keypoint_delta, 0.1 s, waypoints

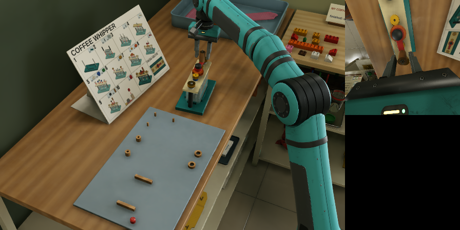R 120 818 1264, -1 100 -5, -95 0 32, 34. Camera 980, 0 67 75, 100 -1 0

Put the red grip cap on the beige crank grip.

R499485499500500500500500501
